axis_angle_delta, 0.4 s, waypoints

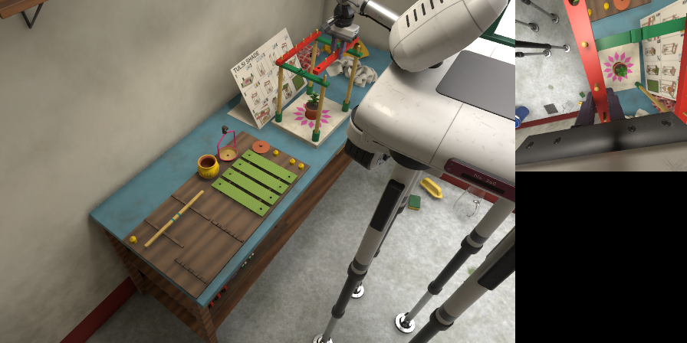R 545 -390 406, 0 1 -100, 100 -5 0, 21. Base. Camera 53 775 1189, 38 -52 -76, -81 -59 -1

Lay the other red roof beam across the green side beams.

position: -1.0 -4.3 -2.0; rotation: -0.53 -0.49 -0.69 0.7; gripper: 0.0
base: 0.0 0.0 0.0
